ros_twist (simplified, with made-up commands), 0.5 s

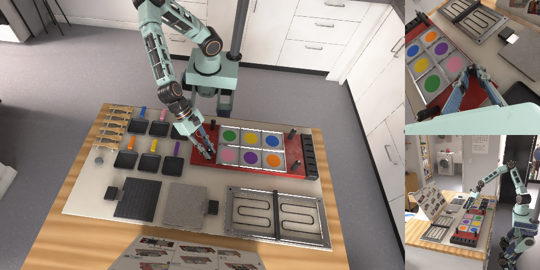R 553 68 87, 33 57 -75, 87 -49 1, 20. Base. Camera 1036 79 892, -57 -5 -82, -13 99 4

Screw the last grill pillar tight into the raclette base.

twist: {linear: {x: 0.000, y: 0.000, z: -0.001}, angular: {x: -0.01, y: 0.01, z: 0.00}}
gripper: {position: 0.035}
cmd_vel: {linear: {x: 0.000, y: 0.000}, angular: {z: 0.000}}
